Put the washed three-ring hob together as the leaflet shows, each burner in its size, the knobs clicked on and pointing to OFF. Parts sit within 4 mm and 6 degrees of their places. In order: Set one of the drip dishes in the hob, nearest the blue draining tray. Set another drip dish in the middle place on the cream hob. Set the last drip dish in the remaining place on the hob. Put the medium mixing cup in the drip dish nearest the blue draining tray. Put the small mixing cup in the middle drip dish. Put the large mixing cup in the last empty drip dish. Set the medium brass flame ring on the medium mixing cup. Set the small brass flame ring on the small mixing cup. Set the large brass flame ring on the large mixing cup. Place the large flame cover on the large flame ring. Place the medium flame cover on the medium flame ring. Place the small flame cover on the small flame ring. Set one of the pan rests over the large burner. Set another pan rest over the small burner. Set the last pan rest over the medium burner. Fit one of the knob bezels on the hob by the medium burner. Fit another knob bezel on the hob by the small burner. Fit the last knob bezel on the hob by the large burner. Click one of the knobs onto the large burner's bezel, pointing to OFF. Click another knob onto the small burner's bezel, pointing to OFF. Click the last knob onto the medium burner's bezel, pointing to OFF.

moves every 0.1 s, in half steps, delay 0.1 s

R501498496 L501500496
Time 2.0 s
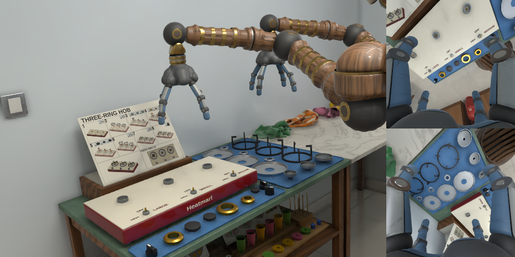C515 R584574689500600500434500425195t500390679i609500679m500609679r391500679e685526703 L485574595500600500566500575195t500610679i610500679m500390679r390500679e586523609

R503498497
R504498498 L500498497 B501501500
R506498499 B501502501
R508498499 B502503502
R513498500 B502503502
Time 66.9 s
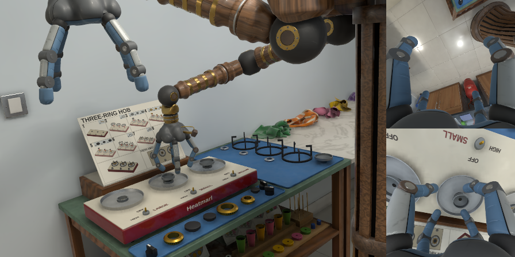C515 R473630616499600500401499485088t500446679i554500679m500554679r447500679e560541669 L453521430500600500551500586195t500610679i610500679m500390679r390500679e474464530

R607498536
R607500536
R609500535
R607500533e592494536
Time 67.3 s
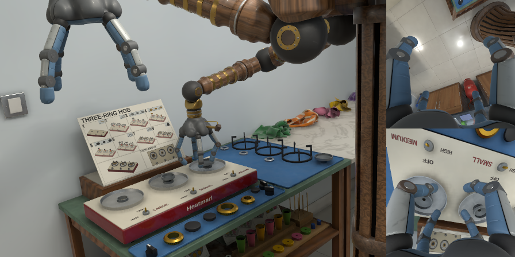C515 R496630624499600500401499485089t500445679i555500679m500555679r445500679e580541680 L453521431500600500551500586195t500610679i610500679m500390679r390500679e474464530

R606502535e593488532
R607504536e597488527
R607506536
R606508535
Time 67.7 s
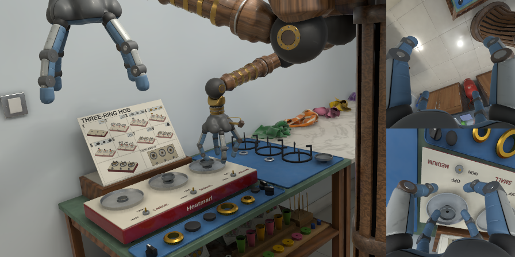C515 R519631632499600500401499485089t500445679i555500679m500555679r445500679e603539688 L453521431500600500551500586195t500610679i610500679m500390679r390500679e474464530

R606508535
R606508535
R604508534e605478501
R604508534e605474495
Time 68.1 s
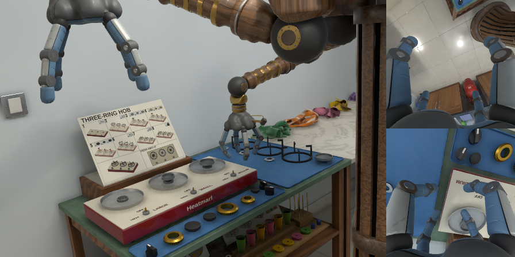C515 R542633640499600500401499485089t500445679i555500679m500555679r445500679e628537690 L453520431500600500551500586195t500610679i610500679m500390679r390500679e474464530

R604508534e607470489
R606508532
R604508534
R604508534
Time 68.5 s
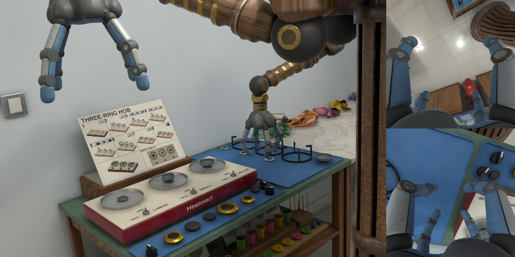C515 R565635648499600500401499485089t500445679i555500679m500555679r445500679e653531688 L453520431500600500551500586195t500610679i610500679m500390679r390500679e474464530

R604506534
R604506534
R604508534
R603508532e582450453
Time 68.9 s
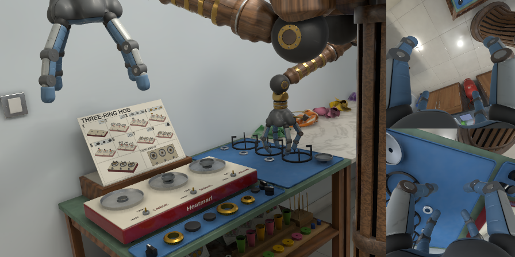C515 R588637656500600500401500485089t500445679i555500679m500555679r445500679e678523679 L453520431500600500551500586195t500610679i610500679m500390679r390500679e474465530

R603508532e572438456
R604508534e546422466
R604510534e535418469
R601514534e516416480
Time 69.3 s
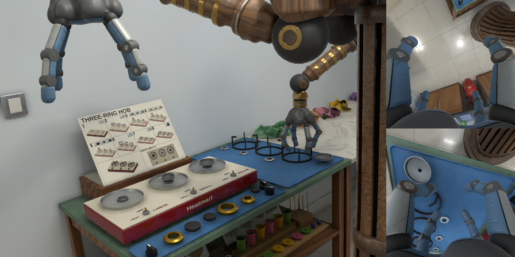C515 R611639664500600500401500485089t500445679i555500679m500555679r445500679e694509669 L454520431500600500551500586195t500610679i610500679m500390679r390500679e474465531

R601518531e516438477
R596520532e526460472
R575526522e519488480
R548526514e508500494
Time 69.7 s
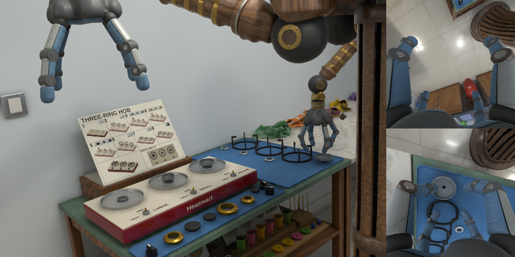C515 R632644671500600500401500485090t500445679i555500679m500555679r445500679e700495662 L453520431500600500551500586195t500610679i610500679m500390679r390500679e474465531

R522514505e499504502
R507502501e497498503
hold
hold
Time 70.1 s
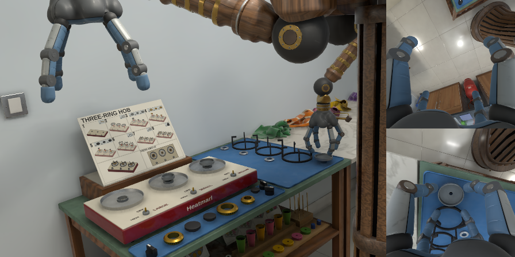C515 R637647673500600500401500485090t500445679i555500679m500555679r445500679e701495661 L453520431500600500551500586195t500610679i610500679m500390679r390500679e474465531

hold
R500498497
hold
hold
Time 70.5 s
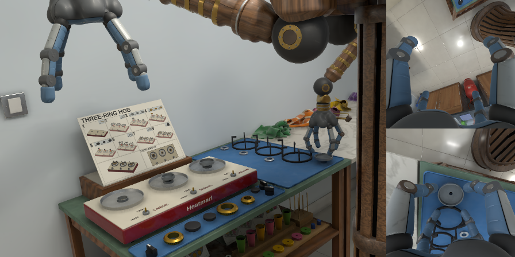C515 R637647673500600500401500485090t500445679i555500679m500555679r445500679e701495661 L453520431500600500551500586195t500610679i610500679m500390679r390500679e474465531

hold
hold
R498498496
R498498493
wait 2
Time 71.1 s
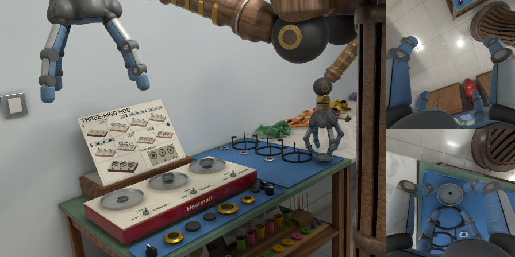C515 R636647672500600500401500485090t500445679i555500679m500555679r445500679e701495661 L453520431500600500551500586195t500610679i610500679m500390679r390500679e474465531

R500520500
R500540503t500503500i497500500m500497500r503500500
R500544500t500508500i491500500m500491500r509500500
R501538498t500502499i497500499m500497499r503500499
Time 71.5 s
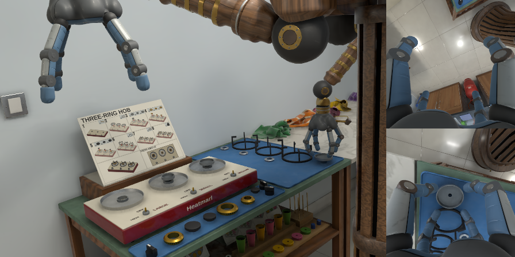C515 R636651672500600500401500485089t500446679i555500679m500554679r446500679e701500662 L453520431500600500551500586195t500610679i610500679m500390679r390500679e474465531

R500522497t500506499i491500498m500491498r509500498
Rt500500501i497500500m500496500r503500500
Rt500499501i496500501r504500501
Rt500501500i498500500m500498500r502500500
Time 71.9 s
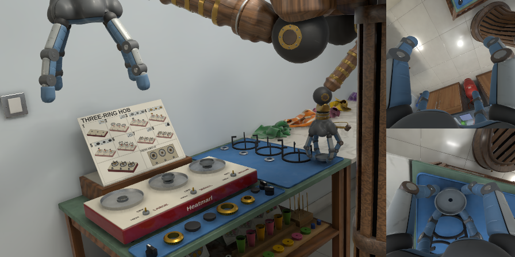C515 R636657673500600500401500485076t500451679i548500678m500547678r452500678e701505662 L453520431500600500551500586195t500610679i610500679m500390679r390500679e474465531

Rt500507498i491500497m500491497r510500497
R501500498t500512496i484500494m500484494r516500494
Rt500512496i483500494m500484494r517500494
hold
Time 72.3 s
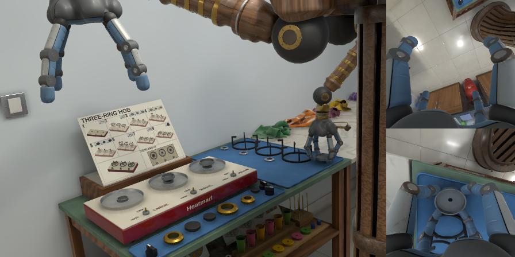C515 R636657673500600500401500485074t500452679i547500678m500546678r453500679e701505662 L453520431500600500551500586195t500610679i610500679m500390679r390500679e474465531

R500494497
R492474494
R479452488
R452442476
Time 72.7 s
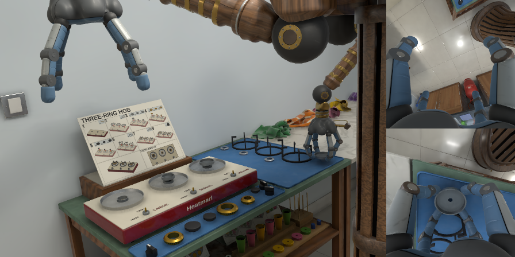C515 R635653672500600500401500485073t500453678i546500678m500545678r454500678e701504662 L453520431500600500551500586195t500610679i610500679m500390679r390500679e474465531

R427444466
R412454459
R406464457
R402474456
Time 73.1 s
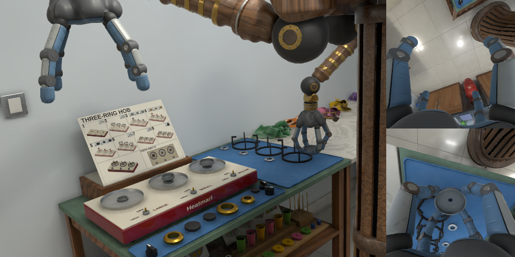C515 R618642665500600500401500485073t500453678i546500678m500545678r454500678e696500666 L453520431500600500551500586195t500610679i610500679m500390679r390500679e474465531

R400478454
R402482453
R400482454e411546551
R400484454e401542551
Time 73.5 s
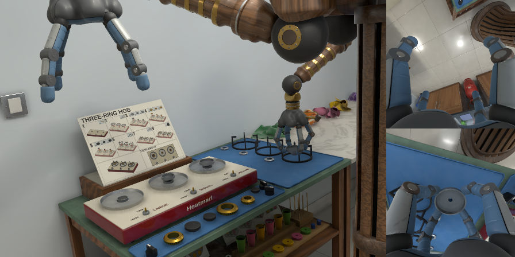C515 R596638655500600500401500485073t500453678i546500678m500545678r454500678e683509677 L453520431500600500551500586195t500610679i610500679m500390679r390500679e474465531

R399484453
R402484453
R402484453
R400484454
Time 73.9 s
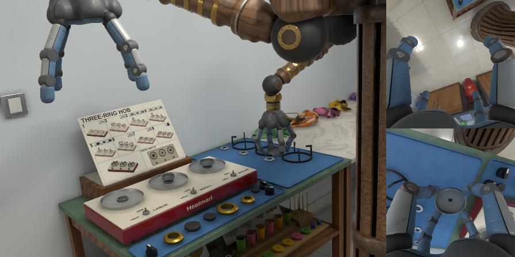C515 R574635646500600500401500485073t500453678i546500678m500545678r454500678e661518687 L453520431500600500551500586195t500610679i610500679m500390679r390500679e474465531

R400484454
R400482454
R400482454e379524509
R402484453e377518502
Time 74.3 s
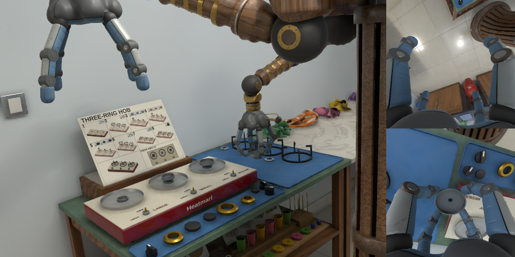C515 R552631636501600500401501485073t500453678i546500678m500545678r454500678e636527692 L453520431500600500551500586195t500610679i610500679m500390679r390500679e474465531

R400486454
R400486454
R400488454
R400490454
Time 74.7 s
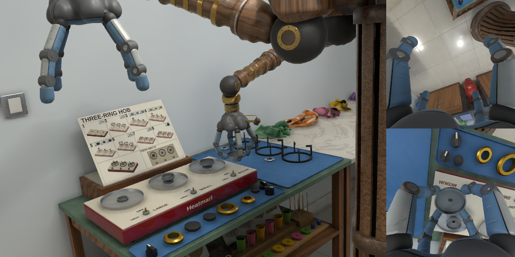C515 R529629626501600500401501485073t500453678i546500678m500545678r454500678e610531691 L453521431500600500551500586195t500610679i610500679m500390679r390500679e474465531

R400494454e390512470
R402496456e394508465
R402494456e396506459
R400494454
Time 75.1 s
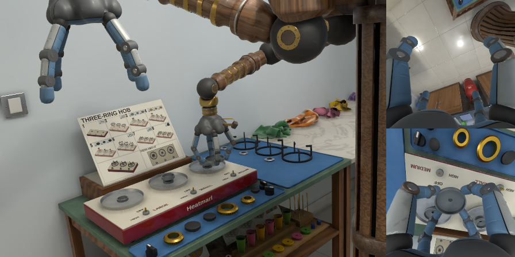C515 R507628616501600500401501485073t500453678i546500678m500545678r454500678e586534684 L453521431500600500551500586195t500610679i610500679m500390679r390500679e474464530

R400494454
R402496456
R402496456e412500443
R401494457
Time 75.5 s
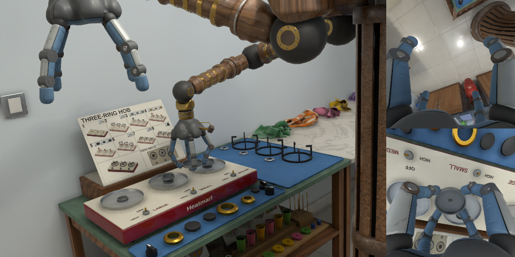C515 R484627606501600500401501485073t500453678i546500678m500545678r454500678e565536674 L453521430500600500551500586195t500610679i610500679m500390679r390500679e474464530

R401494457
R402498459i484501494
R402500459e424502422
R402502459e425496418
